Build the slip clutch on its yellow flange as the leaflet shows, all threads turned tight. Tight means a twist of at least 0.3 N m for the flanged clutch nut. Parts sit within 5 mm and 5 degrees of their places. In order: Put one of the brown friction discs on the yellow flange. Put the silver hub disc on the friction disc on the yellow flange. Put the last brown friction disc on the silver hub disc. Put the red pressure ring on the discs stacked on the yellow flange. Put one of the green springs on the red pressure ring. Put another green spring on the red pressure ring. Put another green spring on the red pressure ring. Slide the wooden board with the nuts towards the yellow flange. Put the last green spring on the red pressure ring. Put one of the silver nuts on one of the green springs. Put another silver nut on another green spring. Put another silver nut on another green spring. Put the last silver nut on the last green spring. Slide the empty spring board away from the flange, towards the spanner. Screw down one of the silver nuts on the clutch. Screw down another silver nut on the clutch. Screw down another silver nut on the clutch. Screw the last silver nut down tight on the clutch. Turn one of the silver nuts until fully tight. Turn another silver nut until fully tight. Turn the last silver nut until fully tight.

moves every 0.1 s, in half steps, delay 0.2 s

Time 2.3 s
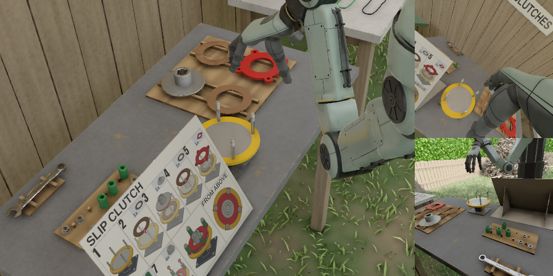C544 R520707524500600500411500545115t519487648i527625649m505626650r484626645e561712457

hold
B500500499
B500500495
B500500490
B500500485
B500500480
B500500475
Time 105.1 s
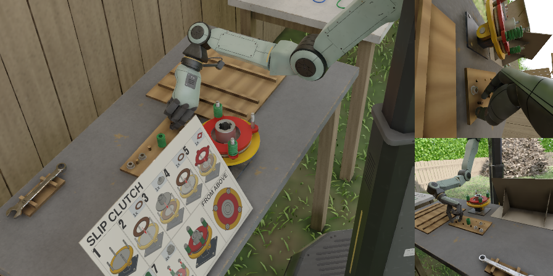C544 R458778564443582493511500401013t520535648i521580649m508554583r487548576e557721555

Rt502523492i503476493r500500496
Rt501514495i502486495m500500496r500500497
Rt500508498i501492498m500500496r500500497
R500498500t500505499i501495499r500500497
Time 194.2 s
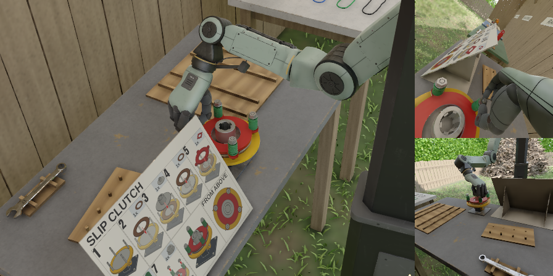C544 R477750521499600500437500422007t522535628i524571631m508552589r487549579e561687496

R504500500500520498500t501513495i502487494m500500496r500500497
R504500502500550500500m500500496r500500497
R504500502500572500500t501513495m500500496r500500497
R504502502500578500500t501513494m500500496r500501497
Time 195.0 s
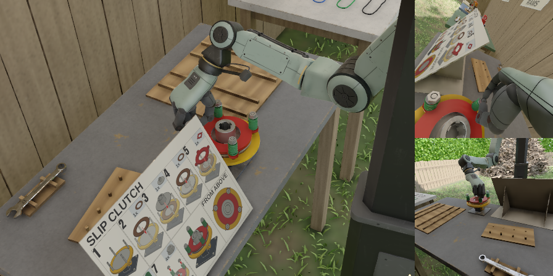C544 R478749522500600499410500456003t523539628i524571630m508552579r487550572e571694488

R504502500500564502500
R504502500500562502500m500501499r500501498
R504502500500562500500
R504502498502560500500
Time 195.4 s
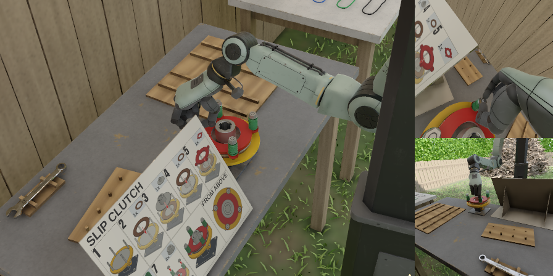C544 R478750522500600499400500506004t523539628i524571630m508553577r487551569e580700479

R504502498502560500500
R504502498500560500500
R502502498500560500500
R502502498500560500500
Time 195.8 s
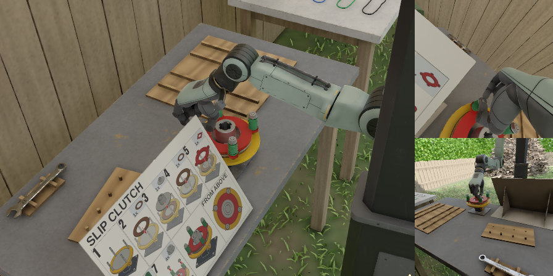C544 R479750522500600500413500549004t523539628i524571630m508554576r487551567e584702473

R502502498502560500500
R502502498502560500500
R502502498500564500500
R502502498500568500500
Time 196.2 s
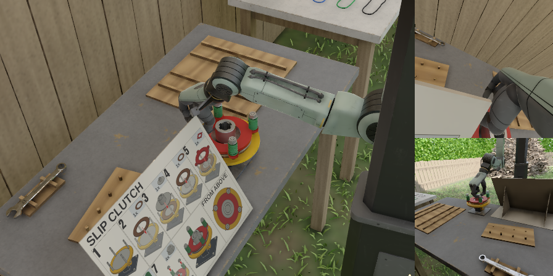C544 R479750522500600500443500582004t523539628i524570630m508554576r487551567e581701470

R502502498500570500500
R502502498500574500500
R500502496500578498500
R500502496500580498500t500511495i502488494
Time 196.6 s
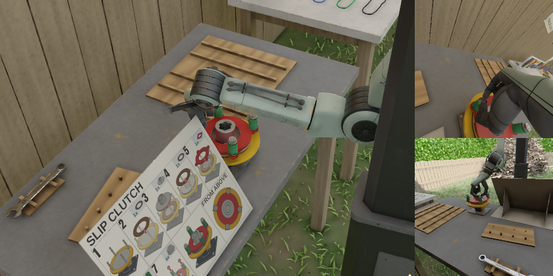C544 R480750522499600500490500599004t523539628i524570630m508554576r487551567e571698470

R500502498500570500500t500505498i501495498
R500502498500554500500t500499500i500500501
R500502500500532500500i500501500
hold
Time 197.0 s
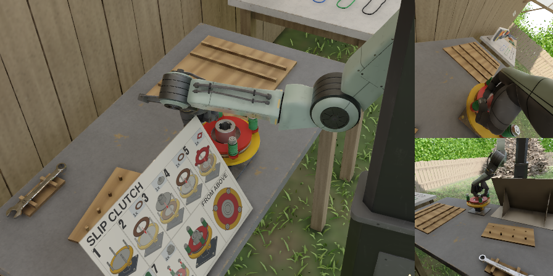C544 R480750521499600500545500589004t523539628i524570630m508554576r487551567e554689473

Rt501499500i500502500
R500500500t501497500i500503500
Rt500494500i499507500m500499503r500499502
R500500500500502500500t500494501m500499507r500499506
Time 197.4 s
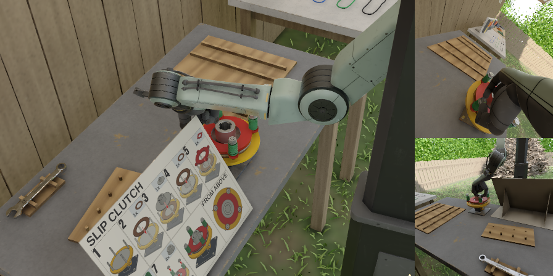C544 R480750521500600500557500582006t523538628i524572630m508554576r487551567e550686474

Rt499498500i499504500r500497508
R500500500500494500500t500502500i500501500m500500507r500498508
R500500500500484500500t499503500m500500506r500499506
R500500502500466500500m500499506r500500504
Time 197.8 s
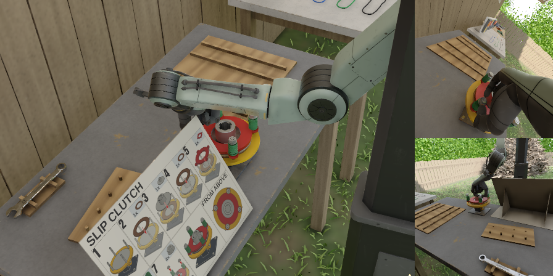C544 R480750521500600500558500582015t523531629i523578630m508553582r487550572e549686474

R500500502500440500500
R502500502500424500500r500500502
R500498504502422502500r500500501
R500500504500424502500
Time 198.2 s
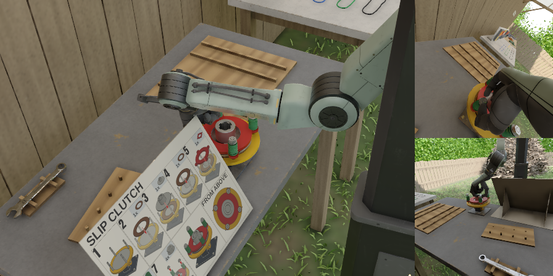C544 R480750521500600499533500594012t522534629i523578631m508552589r487548579e557691472

R500500502500426502500
R498500502500430502500
R498500502500436502500
R498500502500438502500
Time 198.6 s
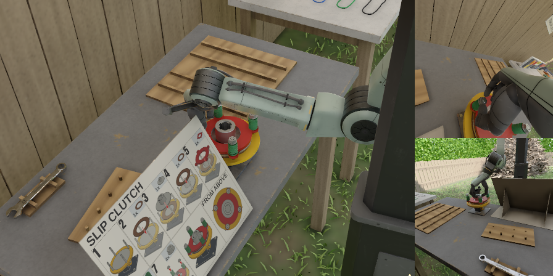C544 R480750522501600500475500597012t522535629i523578631m508552589r487548580e574699470

R498500502500440502500
R498500502498442502500
R498500500498442502500
R498500500498442502500
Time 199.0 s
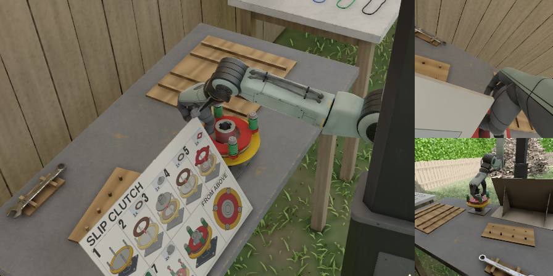C544 R479750522501600500433500574012t522535629i523578631m508552589r487548580e582701471

R498500500500442502500
R496500502500444500500
R496500502498442500500
R498500500498440500500
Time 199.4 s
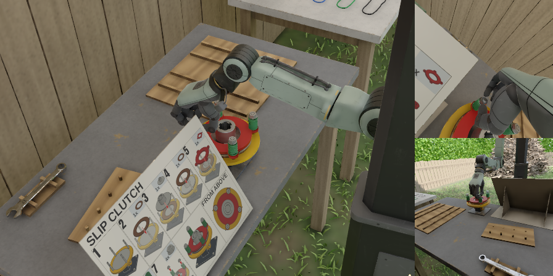C544 R479750522500600500407500537012t522535629i523578631m508552589r487548580e584701474

R498498500498442500500i500499500
R500500498498438500500t500504500i500496500
R500500498500432500500i500495500
R498500498500432500500t500504500i500495500
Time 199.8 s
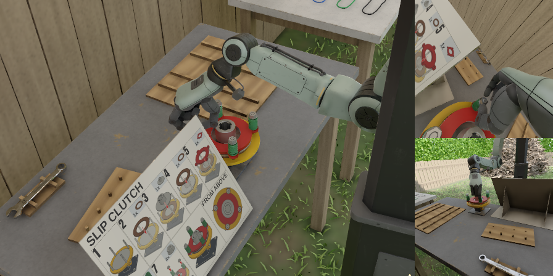C544 R478750522500600500400500494012t522535629i523578630m508552589r487548580e579699480

R498500498500430498500i500495500
R498500498498426498500t500498500i500495500
R498498498498424498500t500500499i500498499
R498498498500430498500t501507496i502493496m500500497r500500497
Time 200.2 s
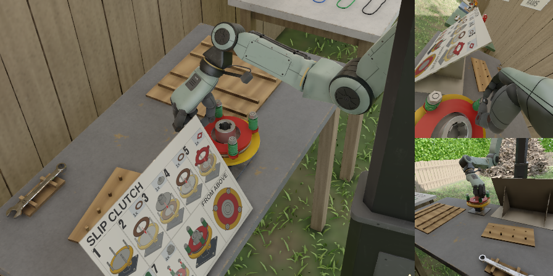C544 R478750521500600501417500444006t522537629i524573631m508552589r487548580e569693490

R500498498500442498500t501513494i502489493m500500496r500500496
R502498498500468500500t501514494i502488493
R504498500500498500500t501516493i503486492m500500496r500500497
R502498500500528500500m500500496r500500497
